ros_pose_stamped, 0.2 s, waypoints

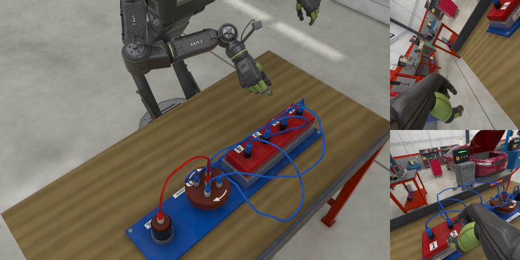R 601 -97 228, 47 51 -71, 74 -68 0, 18, tips 15 24 124, 15 71 125, 7 43 72, -10 41 63, -21 39 57. L 433 334 225, 0 33 -94, -100 1 1, 16, tips 15 -25 124, 15 -69 125, 7 -43 74, -10 -40 66, -21 -39 60. Base. Camera 1077 -858 1004, -49 44 -76, 67 75 0
right_pose: {position: {x: 0.6014, y: -0.0975, z: 0.2275}, orientation: {x: -0.847, y: -0.373, z: -0.346, w: 0.151}}
right_gripper: {position: 0.0178}
right_thumb: {thumb_x: 0.0153, thumb_y: 0.0244, thumb_z: 0.1242}
right_index: {index_x: 0.0145, index_y: 0.0710, index_z: 0.1254}
right_middle: {middle_x: 0.0067, middle_y: 0.0433, middle_z: 0.0717}
right_ring: {ring_x: -0.0098, ring_y: 0.0408, ring_z: 0.0632}
right_little: {little_x: -0.0214, little_y: 0.0393, little_z: 0.0569}
left_pose: {position: {x: 0.4333, y: 0.3342, z: 0.2254}, orientation: {x: -0.694, y: 0.700, z: 0.121, w: 0.118}}
left_gripper: {position: 0.0164}
left_thumb: {thumb_x: 0.0150, thumb_y: -0.0246, thumb_z: 0.1242}
left_index: {index_x: 0.0148, index_y: -0.0689, index_z: 0.1250}
left_middle: {middle_x: 0.0066, middle_y: -0.0431, middle_z: 0.0737}
left_ring: {ring_x: -0.0096, ring_y: -0.0399, ring_z: 0.0663}
left_little: {little_x: -0.0210, little_y: -0.0392, little_z: 0.0596}
base: {forward: 0.0000, left: 0.0000, turn_left: 0.000}

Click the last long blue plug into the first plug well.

right_pose: {position: {x: 0.5595, y: -0.1300, z: 0.2355}, orientation: {x: -0.812, y: -0.446, z: -0.331, w: 0.181}}
right_gripper: {position: 0.0183}
right_thumb: {thumb_x: 0.0153, thumb_y: 0.0234, thumb_z: 0.1242}
right_index: {index_x: 0.0145, index_y: 0.0713, index_z: 0.1246}
right_middle: {middle_x: 0.0057, middle_y: 0.0432, middle_z: 0.0731}
right_ring: {ring_x: -0.0098, ring_y: 0.0408, ring_z: 0.0652}
right_little: {little_x: -0.0213, little_y: 0.0391, little_z: 0.0585}
left_pose: {position: {x: 0.4331, y: 0.3340, z: 0.2254}, orientation: {x: -0.694, y: 0.700, z: 0.122, w: 0.118}}
left_thumb: {thumb_x: 0.0153, thumb_y: -0.0244, thumb_z: 0.1242}
left_index: {index_x: 0.0145, index_y: -0.0691, index_z: 0.1248}
left_middle: {middle_x: 0.0065, middle_y: -0.0439, middle_z: 0.0733}
left_ring: {ring_x: -0.0097, ring_y: -0.0399, ring_z: 0.0664}
left_little: {little_x: -0.0216, little_y: -0.0391, little_z: 0.0591}
base: {forward: 0.0000, left: 0.0001, turn_left: 0.000}
